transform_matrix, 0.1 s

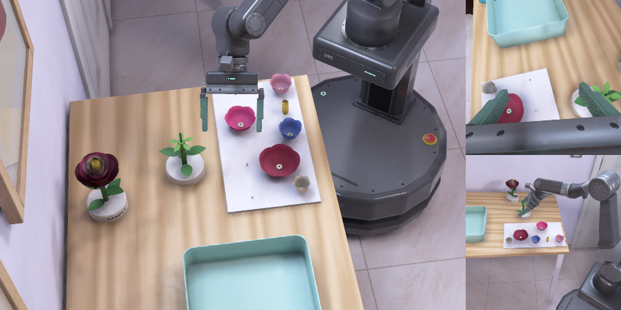R 692 -45 167, 57 33 -75, 50 -86 1, 108. Camera 1585 596 1477, -50 -36 -79, -54 84 -4
matrix: 0.645 0.504 0.574 0.692 0.384 -0.864 0.326 -0.045 0.660 0.010 -0.751 0.167; gripper: 0.108

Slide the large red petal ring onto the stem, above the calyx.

matrix: 0.576 0.640 0.508 0.670 0.486 -0.768 0.416 -0.013 0.657 0.007 -0.754 0.160
